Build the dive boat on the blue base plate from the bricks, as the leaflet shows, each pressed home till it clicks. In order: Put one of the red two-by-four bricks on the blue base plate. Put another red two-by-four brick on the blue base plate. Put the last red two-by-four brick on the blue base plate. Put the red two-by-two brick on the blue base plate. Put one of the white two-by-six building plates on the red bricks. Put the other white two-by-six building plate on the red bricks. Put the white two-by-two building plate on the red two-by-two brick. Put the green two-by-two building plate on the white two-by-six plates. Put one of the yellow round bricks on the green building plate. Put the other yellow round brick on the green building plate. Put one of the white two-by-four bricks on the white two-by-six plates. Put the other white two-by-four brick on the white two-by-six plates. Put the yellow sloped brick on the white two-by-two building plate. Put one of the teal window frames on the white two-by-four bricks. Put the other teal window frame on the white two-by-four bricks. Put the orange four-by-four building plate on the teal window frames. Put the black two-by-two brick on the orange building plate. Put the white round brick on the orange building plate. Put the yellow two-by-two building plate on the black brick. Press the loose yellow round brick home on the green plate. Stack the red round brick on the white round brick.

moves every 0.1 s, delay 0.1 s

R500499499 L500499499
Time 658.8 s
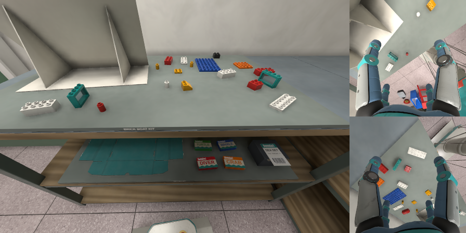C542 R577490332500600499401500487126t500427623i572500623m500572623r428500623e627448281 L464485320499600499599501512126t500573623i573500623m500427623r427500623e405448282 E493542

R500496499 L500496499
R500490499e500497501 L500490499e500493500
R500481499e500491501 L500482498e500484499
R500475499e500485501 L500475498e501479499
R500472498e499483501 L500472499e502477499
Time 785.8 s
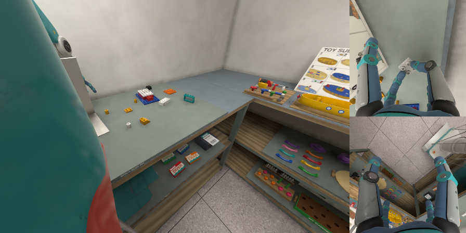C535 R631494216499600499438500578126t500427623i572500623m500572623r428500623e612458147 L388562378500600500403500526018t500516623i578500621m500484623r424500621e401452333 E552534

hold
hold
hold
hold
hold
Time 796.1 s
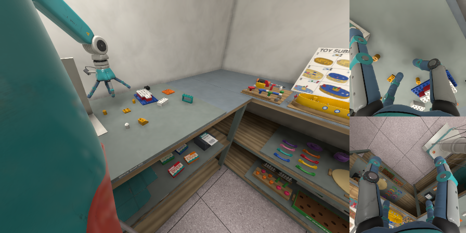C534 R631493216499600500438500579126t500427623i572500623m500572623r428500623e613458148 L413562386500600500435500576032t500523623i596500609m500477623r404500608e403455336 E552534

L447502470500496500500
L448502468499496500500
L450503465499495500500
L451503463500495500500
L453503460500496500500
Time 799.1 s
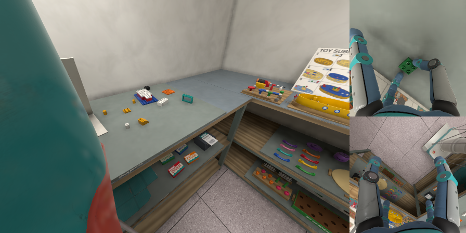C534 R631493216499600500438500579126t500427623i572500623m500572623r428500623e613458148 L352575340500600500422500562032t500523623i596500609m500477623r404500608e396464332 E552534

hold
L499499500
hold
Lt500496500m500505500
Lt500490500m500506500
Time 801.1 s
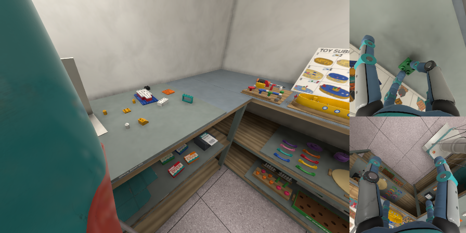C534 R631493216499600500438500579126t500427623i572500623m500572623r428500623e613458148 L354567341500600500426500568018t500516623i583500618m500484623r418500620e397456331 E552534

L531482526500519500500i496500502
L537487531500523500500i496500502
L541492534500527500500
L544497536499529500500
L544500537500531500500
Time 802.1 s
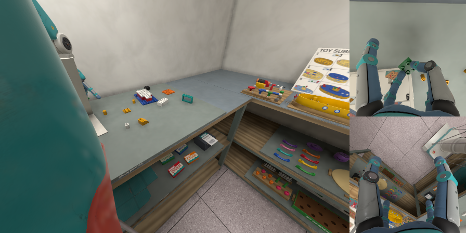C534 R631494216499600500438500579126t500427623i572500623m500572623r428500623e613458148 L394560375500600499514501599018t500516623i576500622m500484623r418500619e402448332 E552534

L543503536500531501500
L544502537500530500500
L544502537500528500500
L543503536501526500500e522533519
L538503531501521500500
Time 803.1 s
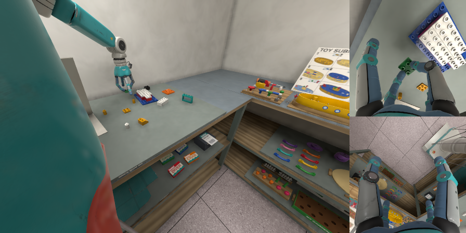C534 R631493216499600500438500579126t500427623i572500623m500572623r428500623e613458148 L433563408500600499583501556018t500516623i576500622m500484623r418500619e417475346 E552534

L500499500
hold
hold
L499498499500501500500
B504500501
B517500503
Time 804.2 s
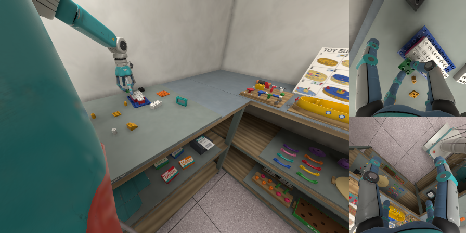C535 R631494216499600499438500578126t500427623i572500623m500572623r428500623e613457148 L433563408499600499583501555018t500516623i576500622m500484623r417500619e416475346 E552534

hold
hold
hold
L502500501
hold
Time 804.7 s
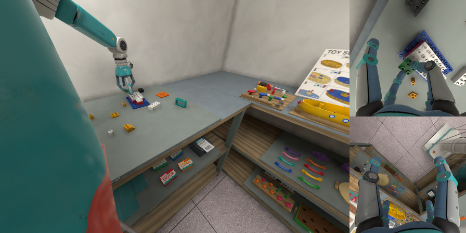C534 R631493216499600500438500579126t500427623i572500623m500572623r428500623e613458147 L433563408500600499583501556018t500516623i576500622m500484623r417500619e417475346 E552534

hold
hold
hold
hold
L503495500500501500500 B500500500
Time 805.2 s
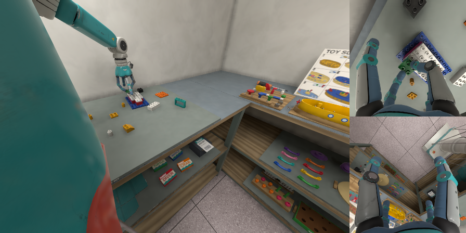C534 R631493216499600500438500579126t500427623i572500623m500572623r428500623e613458148 L433563408500600499583501556018t500516623i576500622m500484623r417500619e417475346 E552534

L507491500
L515494500501502500500
L520502500501503500500
L514508500
L504509500
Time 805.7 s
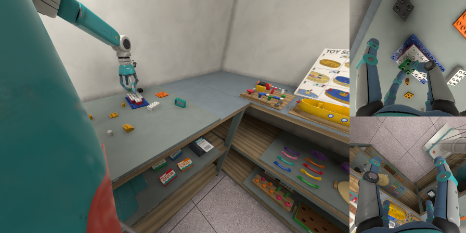C534 R631493216499600500438500579126t500427623i572500623m500572623r428500623e613458148 L439562409500600500585500553018t500516623i576500622m500484623r417500619e419475347 E552534

L499506500
hold
hold
hold
hold
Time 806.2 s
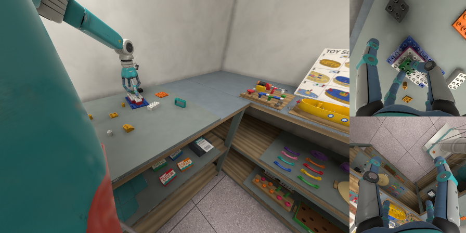C534 R631493216499600500438500579126t500427623i572500623m500572623r428500623e613458148 L440565409500600500585500552018t500516623i576500622m500484623r417500619e420477347 E552534

hold
L498498499
hold
hold
hold
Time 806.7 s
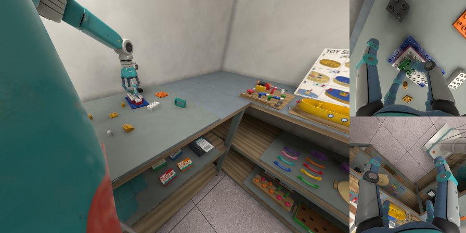C534 R631493216499600500438500579126t500427623i572500623m500572623r428500623e613458148 L440564409500600500585500552018t500516623i576500622m500484623r417500619e420477347 E552534

L497500503501500500500
L496501506502499501500
L497500505
hold
hold
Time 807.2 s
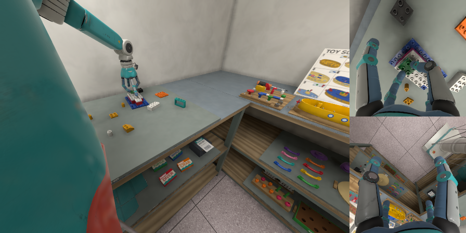C534 R631493216499600500438500579126t500427623i572500623m500572623r428500623e613458148 L439565410499600502585500553018t500516623i576500622m500484623r417500619e421478347 E552534

hold
hold
L499500499
L499501499
L499501499
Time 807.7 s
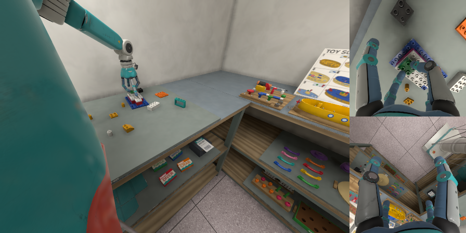C534 R631493216499600500438500579126t500427623i572500623m500572623r428500623e613458148 L439565410499600502585500553018t500516623i576500622m500484623r417500619e421478347 E552534

L500501500
L500501500
L500501500
L499501499
L499502499
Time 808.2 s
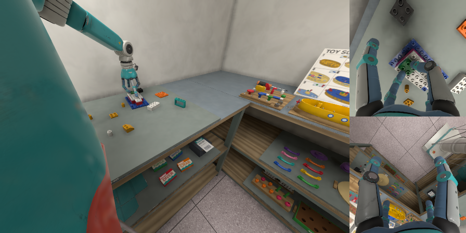C534 R631493216499600500438500579126t500427623i572500623m500572623r428500623e613458148 L439566411499600502585500553018t500516623i576500622m500484623r417500619e421479348 E552534

hold
hold
L499504500t500492497m500511495
L499507500t500488494m500517491
L499509499t500487493m500519490
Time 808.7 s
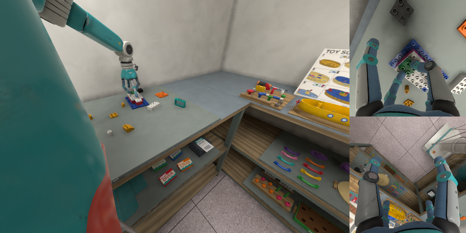C534 R631493216499600500438500579126t500427623i572500623m500572623r428500623e613458148 L439567411499600502585500553018t500516623i576500622m500484623r417500619e421479348 E552534

L499510499
Li499500500
hold
hold
L499506500
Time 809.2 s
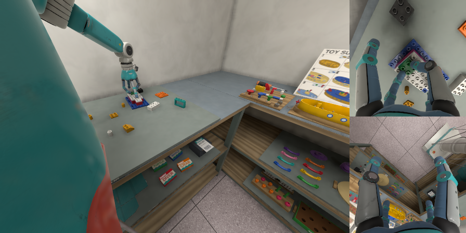C534 R631494216499600500438500579126t500427623i572500623m500572623r428500623e613458148 L439567411499600503585499553018t500516623i575500622m500484622r417500619e422480348 E552534

L499504500
L499501499
L499499499
Lt500491496i506500498m500514493r496500497
L499498499t500497499i512500494m500504498r493500495
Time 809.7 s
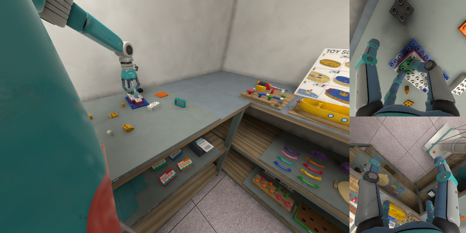C534 R631493216499600500438500579126t500427623i572500623m500572623r428500623e613458148 L439567410499600502585500553018t500516623i575500622m500484623r417500619e421480347 E552534

L500493499t500502500i515500491m500498500r488500491
L499487499t500504500i515500490m500495500
L498482494500498499500m500495501
L496482485500496499500i507500494
L492489470500492499500r497500497
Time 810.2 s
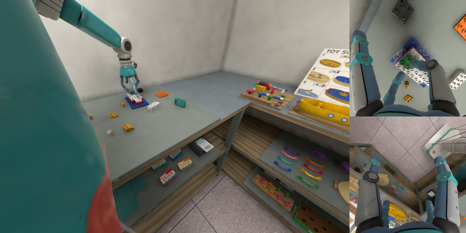C534 R631493216499600500438500579126t500427623i572500623m500572623r428500623e613458148 L438561407499600502583499556026t500520623i595500610m500480623r406500610e417473346 E552534

L489498457499488499500r498500498
L487503454499487499500
L489504458499489499500r498500498
L493503470499492499500
L495502481
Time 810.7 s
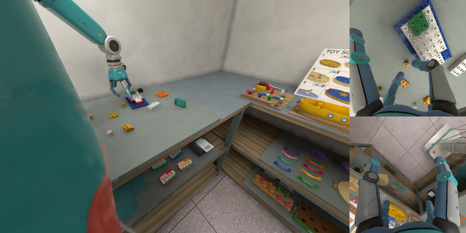C534 R631493216499600500438500579126t500427623i572500623m500572623r428500623e613458148 L433562387500600501570499571027t500520623i596500608m500480623r406500610e406459339 E552534

L497501491499498500500
Lr497500497
hold
hold
hold
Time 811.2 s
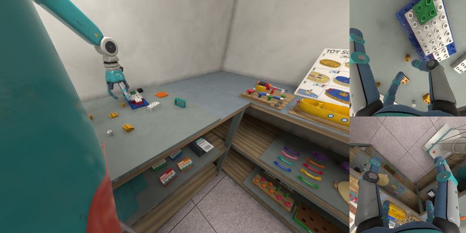C534 R631493216499600500438500578126t500427623i572500623m500572623r428500623e613458148 L432563384500600500569500572027t500520623i596500608m500480623r406500610e406458339 E552534

hold
L500499501
hold
hold
hold
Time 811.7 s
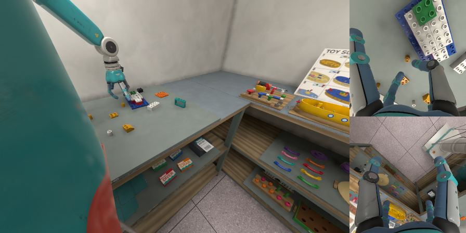C534 R631493216499600500438500579126t500427623i572500623m500572623r428500623e613458148 L432563385500600500569500572027t500520623i596500608m500480623r406500610e406459339 E552534

L500501499
L499505500
L499511500
L499516500
L499518500
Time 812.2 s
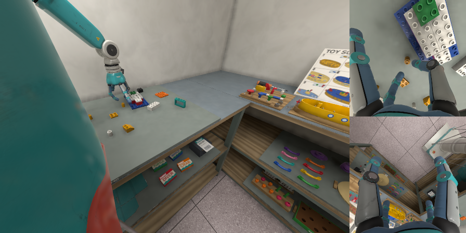C534 R631493216499600500438500579126t500427623i572500623m500572623r428500623e613458148 L432567385500600500569500572027t500520623i596500608m500480623r406500610e407462340 E552534

L499517500
L500513500501499500500
L500508499t500497500m500505500r498500498
L499503499500500500500t500496500
Lm500506500
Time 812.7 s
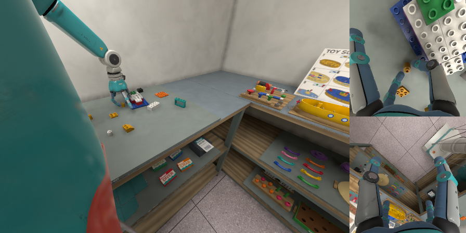C534 R631493216499600500438500579126t500427623i572500623m500572623r428500623e613458148 L432574385500600500568500573024t500519623i596500608m500481623r406500610e408467341 E552534

Lt500496500m500506499
Lt500496501m500506500
Lt500496501m500505500
Lt500497500m500501500
Lt500497498i499500501m500506497r498500499
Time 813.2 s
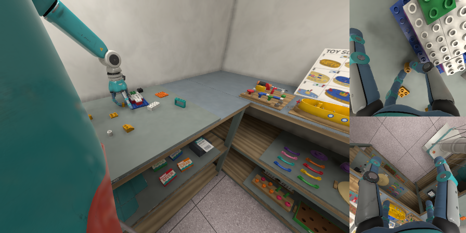C534 R631493216499600500438500579126t500427623i572500623m500572623r428500623e613458148 L432574385500600500569500573013t500514624i596500608m500487624r406500611e408467341 E552534

Lt500495496i496500503m500510494r501500501
Li495500504r504500503
L500498500t500493497i495500504m500510495r505500504
L500493500i495500504m500509496r505500504
L500486500500498500500i495500504r505500504
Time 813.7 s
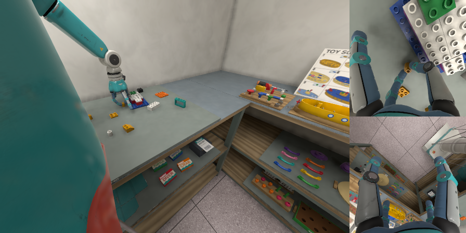C534 R631493216499600500438500579126t500427623i572500623m500572623r428500623e613458148 L432573385500600500569500573011t500513623i592500612m500489623r409500613e408467341 E552534

L501476503500489500500i494500504r505500504
L502469508500478500500t500494497i494500504r503500502
L505471515500471499500i494500504m500510495
L507478520500469499500
L509485523500468500500i495500503
